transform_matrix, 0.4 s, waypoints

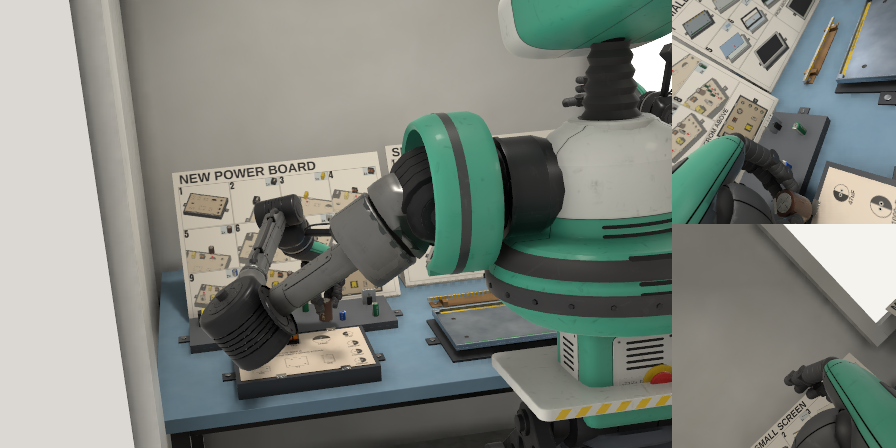R 528 -167 1207, 56 82 -5, 82 -56 11, 96, tips 15 -12 123, 21 106 124, 4 106 125, -13 107 122, -28 104 102. L 490 307 881, 0 2 -100, -78 63 1, 17, tips 15 -30 124, 24 -62 125, 6 -62 125, -10 -42 56, -22 -42 51. Base. Camera -990 482 1505, 94 -13 -31, -16 -99 -6
right matrix: -0.067 0.823 0.563 0.528 0.102 -0.556 0.825 -0.167 0.993 0.113 -0.047 1.207; gripper: 0.096; thumb: 0.015 -0.012 0.123; index: 0.021 0.106 0.124; middle: 0.004 0.106 0.125; ring: -0.013 0.107 0.122; little: -0.028 0.104 0.102
left matrix: -0.628 -0.778 0.000 0.490 -0.778 0.628 0.020 0.307 -0.015 0.012 -1.000 0.881; gripper: 0.017; thumb: 0.015 -0.030 0.124; index: 0.024 -0.062 0.125; middle: 0.006 -0.062 0.125; ring: -0.010 -0.042 0.056; little: -0.022 -0.042 0.051
base: 0.000 0.000 0.000

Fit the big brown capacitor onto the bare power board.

right matrix: -0.067 0.823 0.564 0.528 0.102 -0.556 0.825 -0.167 0.993 0.113 -0.047 1.207
left matrix: -0.957 -0.291 0.001 0.460 -0.291 0.957 0.002 0.318 -0.002 0.002 -1.000 0.876; gripper: 0.003; thumb: 0.016 -0.040 0.122; index: 0.023 -0.056 0.124; middle: 0.006 -0.058 0.124; little: -0.021 -0.041 0.052
